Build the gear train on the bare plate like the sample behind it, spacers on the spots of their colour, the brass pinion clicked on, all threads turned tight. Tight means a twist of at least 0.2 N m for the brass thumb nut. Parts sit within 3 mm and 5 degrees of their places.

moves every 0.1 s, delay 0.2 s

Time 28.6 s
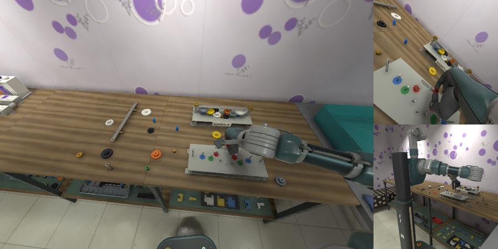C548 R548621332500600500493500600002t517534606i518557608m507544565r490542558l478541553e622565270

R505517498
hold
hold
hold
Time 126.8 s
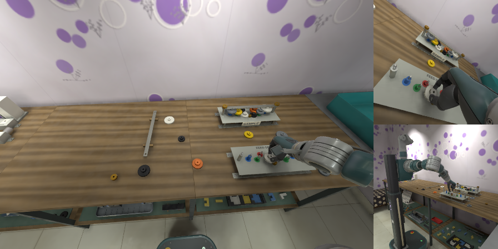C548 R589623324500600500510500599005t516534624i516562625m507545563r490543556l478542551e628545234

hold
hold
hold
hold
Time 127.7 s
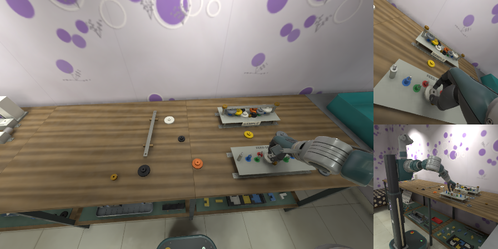C548 R589624324500600500510500599005t515534624i516562625m507545563r490543556l478542551e628545234

R499503499
hold
hold
hold
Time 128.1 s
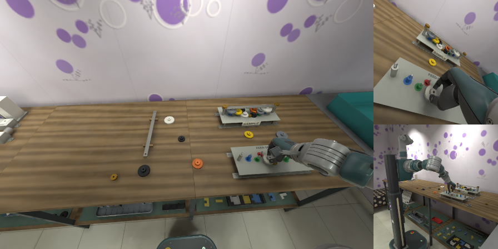C548 R589625324499600500511501599005t515534624i516562625m507545563r490543556l478542551e628545235

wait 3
R499502499
R499506499
R499507499
R499506500t501507498i501493498
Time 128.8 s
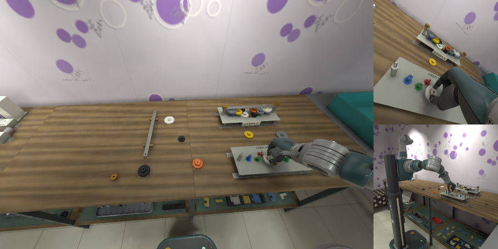C548 R589626324499600500511500599005t515534624i516562625m507545563r490543556l478542551e628545235

R499503500t500502499i500498499
R499502499t500499500i500501500
Rt500499500i500501500
Rt500498500i500502500
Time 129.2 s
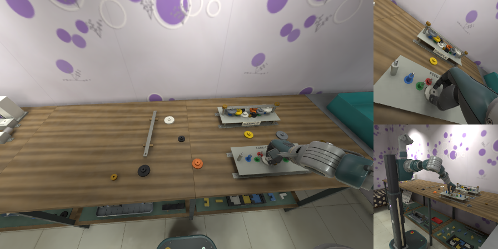C548 R589628324499600500511501599006t515533624i516563625m507545563r490543556l478542551e628546236

Rt500498500i500502500
Rt500494500i500505500m500499502r500499501l500499501
Rt500494500m500499505r500499502
Rt500495500i499502500m500498507r500498506l501498505
Rt500497500i499501500m499499507r500499504l501499504
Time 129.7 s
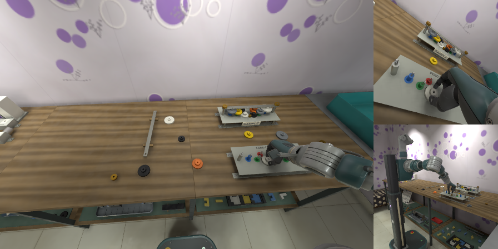C548 R589629324499600500511501599012t515529624i516567625m507545564r490542556l478541551e628546236

R499494499m499500506r500498504l501498504
R499485499m500500502r500499505l500500504
R499471499m500500502
R499457499m500500502
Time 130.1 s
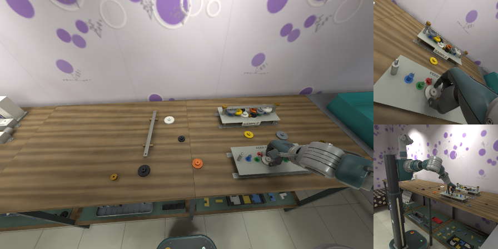C548 R589628324499600499511501599016t515525624i515569625m506543572r490541561l479539555e628546236

R488456498500498500500l501500501
R469468498500494500500r500500501
R452486498500490500500t500499500i500501500
R443500498500488500500l500500501
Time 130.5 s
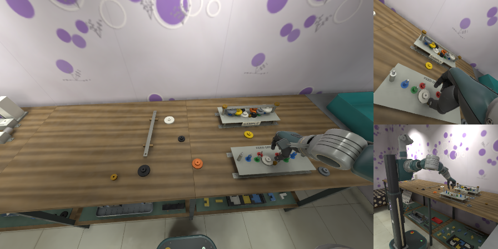C548 R588614324499600500510500599016t515525624i515570625m506543574r490540565l478539559e628543231

R440509498500488499500
R440512497500488500500
R440513497500487500500
R440513498500487500500e491526553
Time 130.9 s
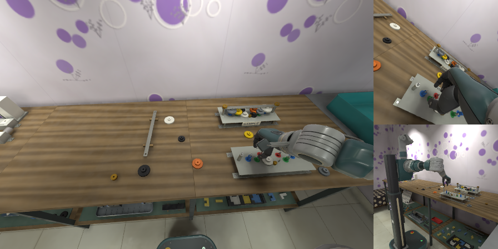C548 R564612323500600500493500600018t515524624i515571625m506543574r490540566l479539560e628551248

R440513499500488500500
R440511499500488500500
R440512495500488500500
R440512494500488500500
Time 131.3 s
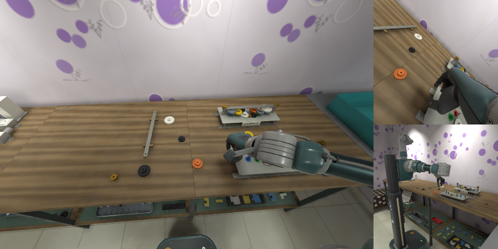C548 R543617323499600500478500598018t515524624i515571625m506543574r490540566l479539560e625560265

R440512495501488500500e464527550
R440512497500487500500
R441511497500487500500
R441511497500488500500
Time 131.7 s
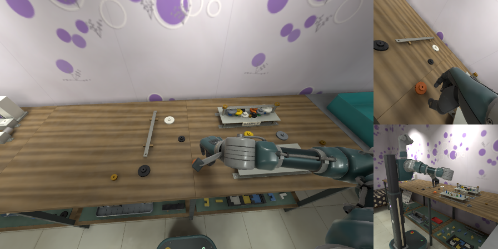C548 R520622321500600500462500592018t515524624i515571625m506543574r490540566l479539560e612572287

R441512496501488500500e452519533
R440512496501488500500e450516530
R440512497500488500500e450514526
R440511497500488500500e450514521
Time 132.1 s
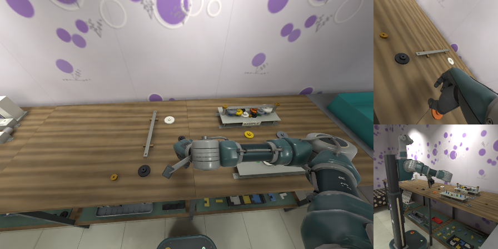C548 R496627320500600500446501584018t515524624i515571625m506543574r490540566l479539560e593581303

R442511497500488501500e452510517
R445511497501488501500e454508513
R454509497501490501500e461506509
R466506497500493500500e471504505
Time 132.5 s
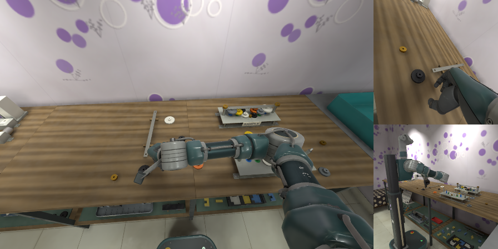C548 R472632319500600500433501574018t515524624i515571625m506543574r490540566l479539560e572586313

R480503498500496500500e483501503
R491502499
hold
hold
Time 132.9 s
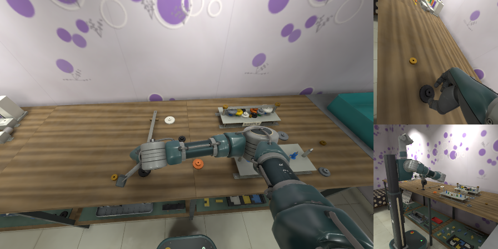C548 R458635318501600500425501566018t515524624i515571625m506543574r490540566l479539560e559588316

hold
hold
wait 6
R499506498
R499511498
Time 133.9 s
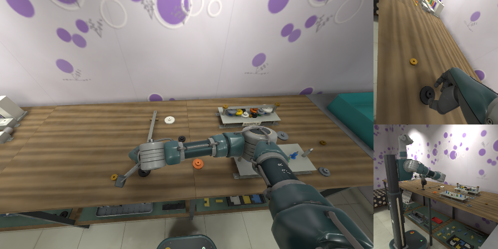C548 R458635319500600500425500566018t515524624i515571625m506543574r490540566l479539560e559588316

R499513498
R500511499t500502500i500499500
R500508499t500504500i500496500
hold
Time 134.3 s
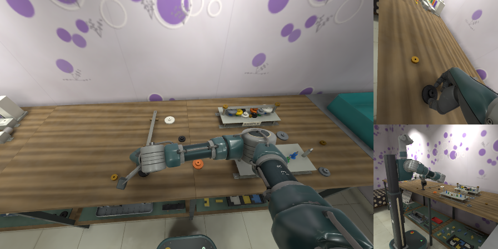C548 R458639318500600500425500566018t515524624i515571625m506543574r490540566l479539560e559590315

R499501499t500504500
Rt500503500i500496500
Rt500503500i500496500
Rt500504500i500496500
Ri500495500
Rt500499500i500495500
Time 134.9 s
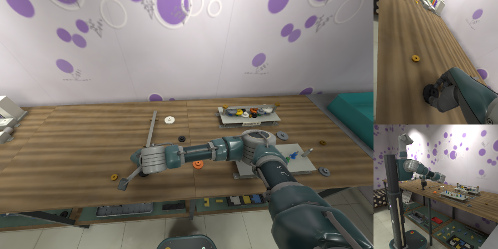C548 R458640318500600500425500566011t515529624i515567625m506543574r490540566l479539560e559591314

hold
Ri501494500
Ri501494500
Rt500503499i500498499
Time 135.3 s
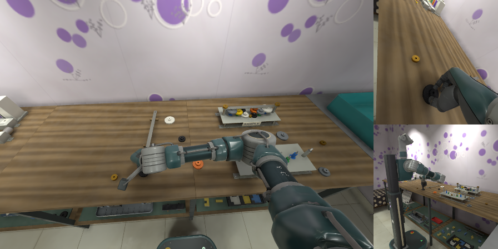C548 R457640318500600500425500566009t515528624i515562626m506543574r490540566l479539560e559591314

Rt501509498i501496498m500500499r500500499l500500499
Rt501514497i501492497m500500497r500500497l501500497
Ri502491497
Rt501512497i501490497m500500497r500500497
R499500499m500500497r500500497l501500497
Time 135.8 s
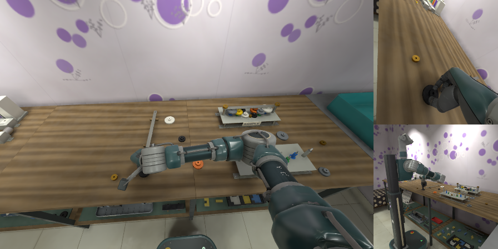C548 R458640318500600500425500566007t515529624i516560625m506543573r490540565l479539559e559591314

R500493499m500500497
R503484500m500500497r500500497
R516476501500499500500t501507498i501493498m500500497r500500497l500500498
R532475502500498500500t501504499i501495499m500500497e535481500
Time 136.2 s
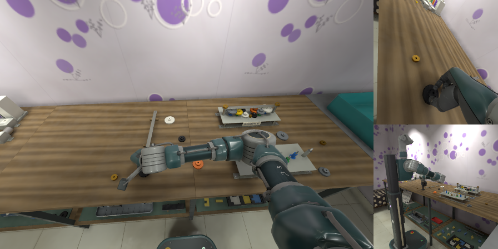C548 R458639318500600500425500566007t515530624i515561625m506544570r490540561l479539555e559591314

R546478504500496500500r500501499l500501499e549477495
R552481505500495500500i501495499r500502500e556477488
R553485505500495500500t501506499l500501500e558477482
R553486505500496500500t501505499
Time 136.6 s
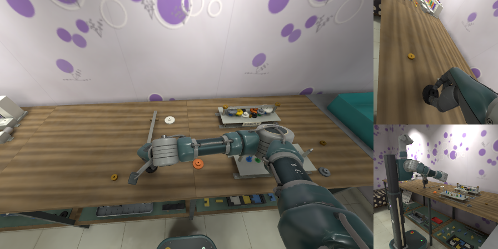C548 R472629320500600500422500563008t515530624i516561626m506544566r490540559l479540553e577582313

R553487505500496500500t501506499
R554487505500495499500t500505499m500500501
R554487505500495499500
R553486505500496500500
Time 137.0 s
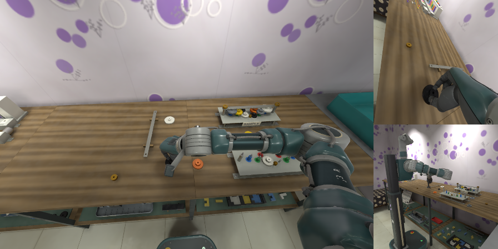C548 R493624322499600500419499558007t515530624i516561626m506544566r490541559l479541553e599573301

R553487505500496500500
R553487505500495500500
R554487505500495499500
R554486505500496499500
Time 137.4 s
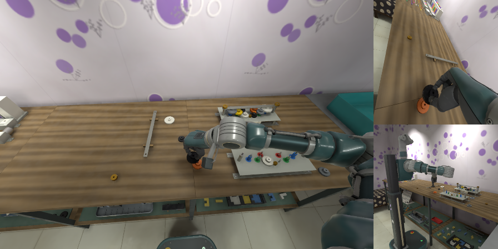C548 R513619324500600500416499554008t515530624i516561626m506544567r490541559l479541553e612566289

R553486505500496499500
R553486505500495500500
R553487505499495500500
R554487505500495500500
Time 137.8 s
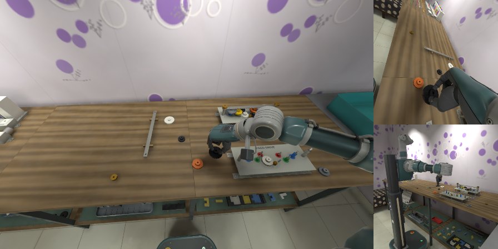C548 R535614327500600501413500549008t515530624i516561626m506544567r490541559l479541553e623558270

R553487505500495500500
R553486505500495499500
R553487505500495499500
R552490505500495500500
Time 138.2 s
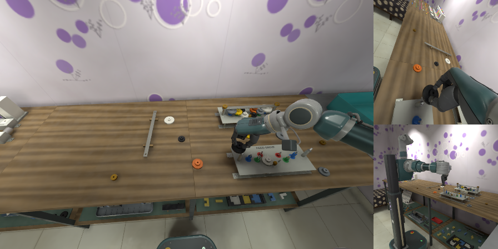C548 R557609329499600501410499543008t515530624i516561626m506544567r490541559l479541553e627554256

R547500504500496500500
R538512504500497499500t502505499l500500501
R521527502
R507536501
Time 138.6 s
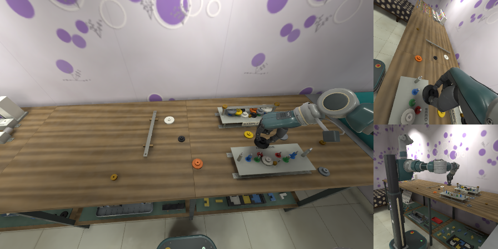C548 R578605332499600500407499537008t515530624i516561626m506544567r490541559l479541553e628552249

R499534499
R498524499500500500500
R498512498
hold
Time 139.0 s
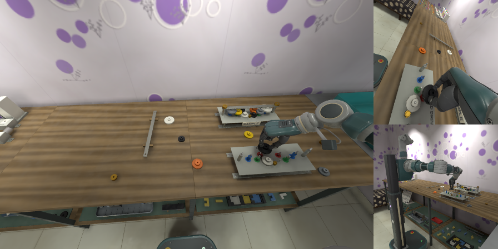C548 R584618333500600500407500536008t516529624i516561626m506544567r490541559l478541554e628552250

R499499499
hold
hold
hold
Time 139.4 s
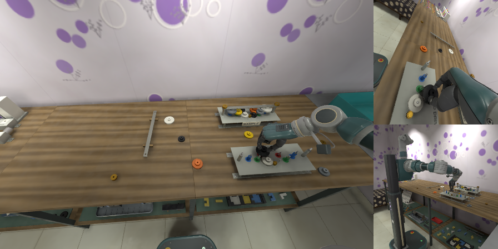C548 R583621332500600500407500536008t516529624i516561626m506544567r490541559l478541554e628553251

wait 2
Rt499505499
R499498499
hold
R499499499
hold
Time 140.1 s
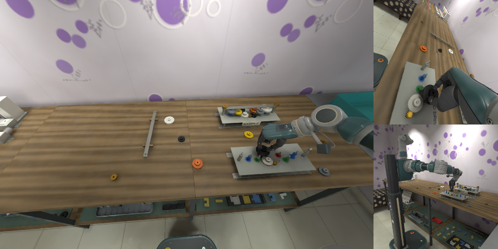C548 R583621332500600500407500536008t515529624i516561626m506544567r490541559l478541554e628553251

hold
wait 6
R500502500
R501505500500500501500
R501506500t501505499
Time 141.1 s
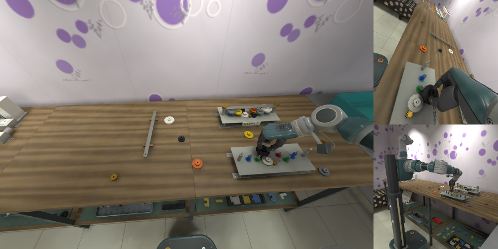C548 R583621332500600500407500536008t515529624i516561626m506544567r490541559l478541554e628553251

R500505499
R499503499
hold
hold
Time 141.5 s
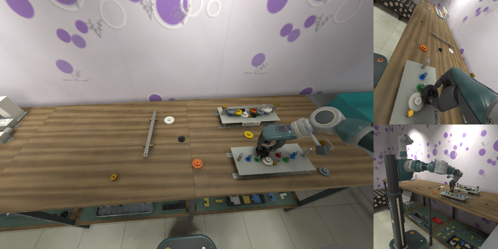C548 R584623333499600500407499536008t515529624i516561626m506544567r490541559l478541554e628553251

hold
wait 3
R499503499
R499506499
R499507499
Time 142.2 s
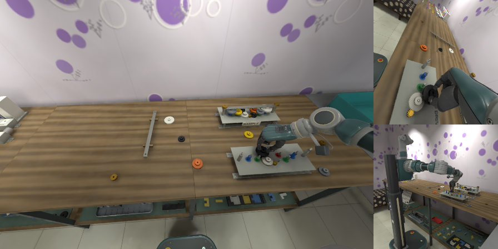C548 R584623333499600500407499536008t515529624i516561626m506544567r490541559l478541554e628553251

R499505499t501504499i500496499
R499504499t500501500i500499500
Rt500499500i500501500
Rt500499500i500501500
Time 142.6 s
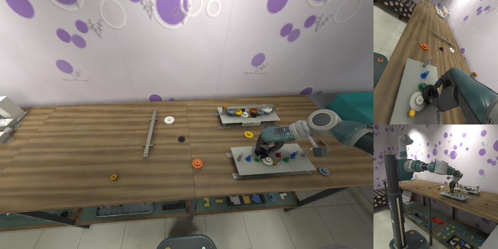C548 R584626333499600500407499536008t515529624i516561626m506544567r490541559l478541554e628554252

Rt500498500i500502500
Rt500498500i500503500
Rt500495500i500507500m500500501r500500501l500500501
Rt500495500i499507500m500500502r500499503l500499502
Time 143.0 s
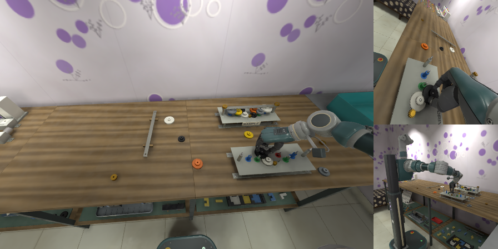C548 R584627333499600500407499536011t515527625i516563626m506544567r490541559l478541554e628554252

Rt500497500m500500502r500499505l501498503
R499500499m500500502r500499505
Rm500500502r500500502l501499502
Rm500500502r500500502l500500502
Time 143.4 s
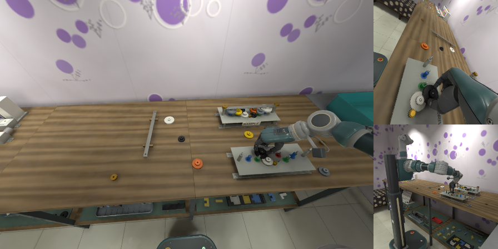C548 R584627333499600500407499536019t515523625i515570626m507544569r490540563l479539557e628554252

R499500499m500500502
Rm500500502
Rm500500502
Rm500500502l500500501
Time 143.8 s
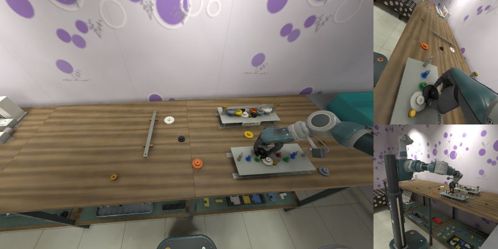C548 R584627333499600500407499536019t515523625i515571626m507544571r490540566l479539559e628554252

Rt500501500m500500502
hold
R499496499
R499489499i500500499
R500486506500502500500
R500490518500505500500
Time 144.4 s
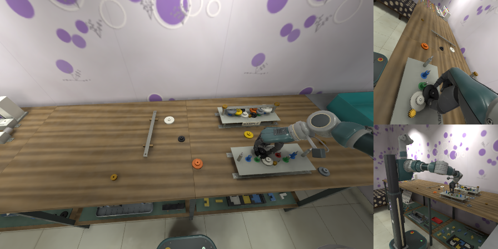C548 R584627333499600500407499536019t515523625i515571626m507543574r490540566l478539560e628554252

R500499529500509500500t500504499i500496500
R500507536500514500500t501508498i501492499m500500498r500500498l500501498
R500514540500517499500t500501500i500501500m500500501r499500500l501500500
R500518543500517499500i500501500r500500501
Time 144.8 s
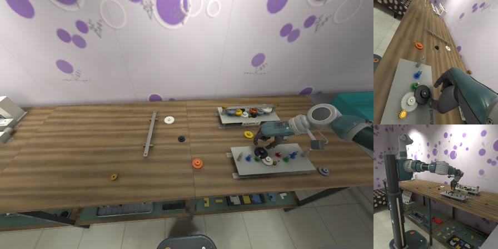C548 R584623339499600500409499542017t515524625i515570625m507543574r490540566l478539560e627555256

R500519543501516499500l500500501
R501519541501515499500
R501515533501513499500
R500511523500510500500e492504518
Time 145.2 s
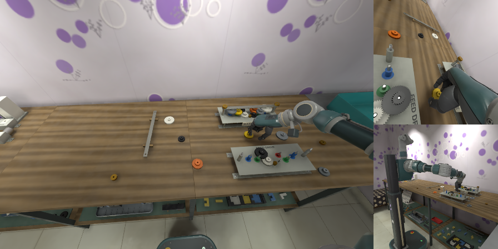C548 R585630356499600499421500561015t515526624i515568625m507543575r490540566l479539560e624561267

R499506513500506500500e494502513
hold
R499500500501500499500
hold
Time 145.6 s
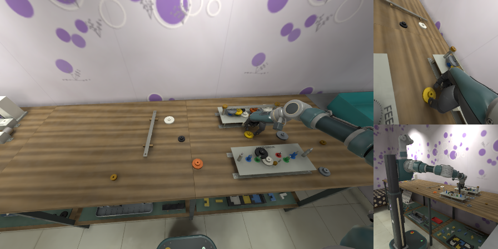C548 R585635367499600499431500572015t515525625i515568625m507543575r490540566l478539560e620563275

hold
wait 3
R499498499
hold
hold
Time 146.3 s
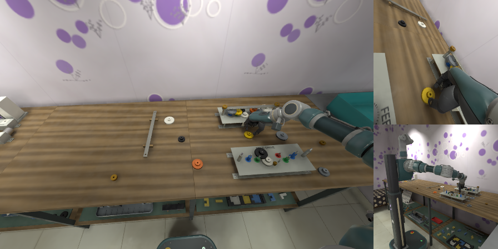C548 R586636367500600500431500572015t515525625i515568625m507543575r490540566l478539560e620564275

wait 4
R500505499
R500510499
R500513498
R499510499t500504500i499499500
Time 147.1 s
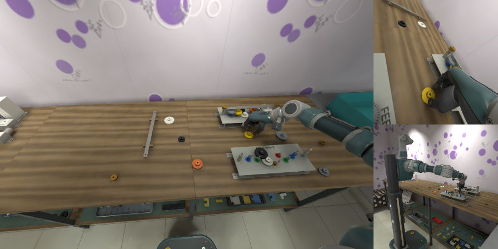C548 R586636367500600500431500572015t515525625i515568625m507543575r490540566l478539560e620564275

R499507499t500506500i499497500
R499503499t500506500i500496500
Rt500505500i500496500
Rt500499500i500496500
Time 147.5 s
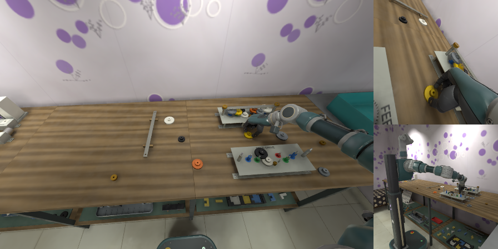C548 R586641367500600500431500572012t515528625i515568625m507543575r490540566l478539560e619566276

Ri500496500
Rt500503499i500498499
Rt501509498i501495498m500500498r500500498l501500499
R499500499t501514496i501492497m500500497r500500497l501500497
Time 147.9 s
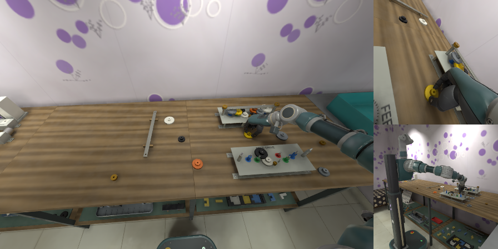C548 R586641367500600500431500572009t515529625i515563625m507543575r490540566l478539560e619566276

Rt501510497i501493498
Rt501506498i501496499m500500497r500500497
Rt500505499i501494499m500500497r500500497l500500498
Rt500507498i501493498m500500497l500500498
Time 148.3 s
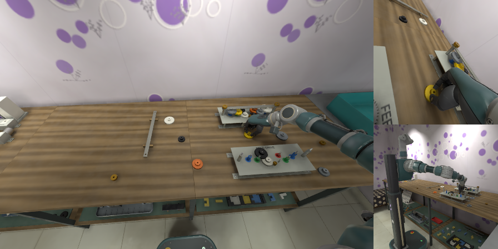C548 R586641367500600500431500572003t515534623i516562624m507544572r491540563l479539557e619566276

Rt501508498i501492498m500500497r500500497l500500498
Rt501509498i501491498m500500497l501501498
Rm500500497r499500497l501501498
hold
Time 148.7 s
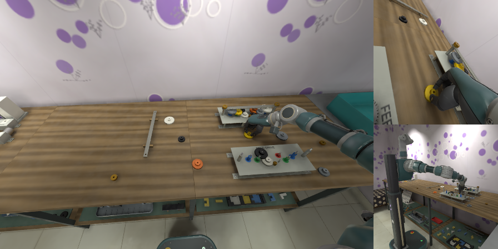C548 R586641367500600500431500572003t515534624i516561625m507544568r491540560l479539555e619566276

R499498499t501510497i501491497m500500497r500501498l500500498
R499492499
R499483498
R498471495m499501498r499501499l500501499
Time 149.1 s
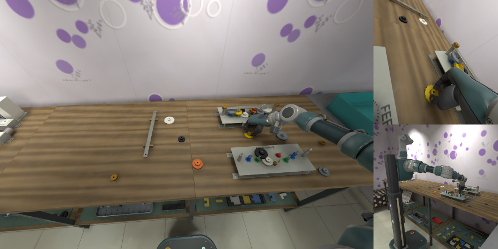C548 R586641367500600500431500572003t515534624i515561625m507544565r490540558l479540552e619566276

R498464488500501500500
R495465475500504500500
R494472461500507500500r500501499l500501499
R492478453500509500500
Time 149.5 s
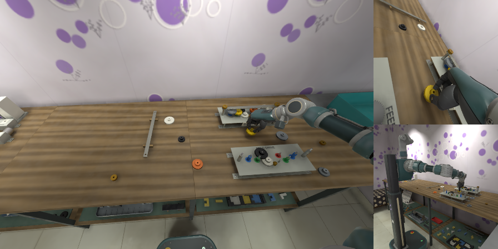C548 R586629364500600500431500573003t515534624i515561625m506545563r490542557l478541551e621562272

R492482450500509500500
R491484450499509500500
R491486450499510500500
R491489453499510500500e504486457
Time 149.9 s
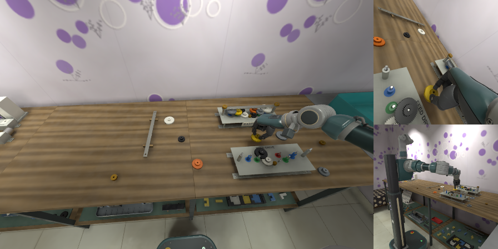C548 R582620344500600501442500581003t515534624i515561625m506545562r490542556l478542551e628553251

R492494458500508500500e501488460
R494501470500505501500e499493474
R496507482
R498507493
